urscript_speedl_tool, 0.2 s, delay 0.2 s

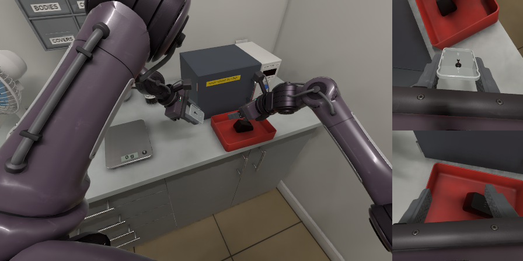R 163 429 517, -37 70 61, 81 -7 58, 78. L -3 430 494, 62 76 20, -13 35 -93, 45. Camera 560, 0 72 70, 100 0 0

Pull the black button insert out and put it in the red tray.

speedl(in_tool([0.066, -0.087, -0.014, 0.36, 0.27, -0.58]), a=5) # right
rq_move(222) # right
speedl(in_tool([0.000, 0.000, 0.000, 0.00, 0.00, 0.00]), a=5) # left
rq_move(173) # left
